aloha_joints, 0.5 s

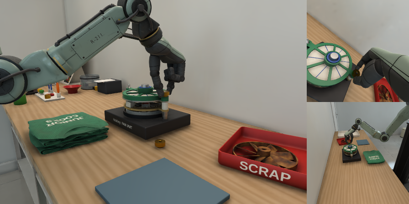R joints 32 24 101 13 -90 -18, 630 -271 138, 0 0 -100, 98 -18 0, 12, tips 14 34 149, 24 76 150, 8 54 83, -13 50 75. Torso joints 646. Base. Camera 81 -676 269, 75 62 -24, 63 -77 -2
[0.564, 0.418, 1.757, 0.228, -1.562, -0.311, 0.10, 0.014, 0.034, 0.149, 0.024, 0.076, 0.150, 0.008, 0.054, 0.083, -0.013, 0.050, 0.075, 0.646, 0.000, 0.000, 0.000]

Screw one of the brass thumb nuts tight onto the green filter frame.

[0.564, 0.418, 1.758, 0.226, -1.563, -0.309, 0.18, 0.019, 0.029, 0.149, 0.020, 0.082, 0.150, 0.008, 0.054, 0.082, -0.013, 0.050, 0.074, 0.646, 0.000, 0.000, 0.000]
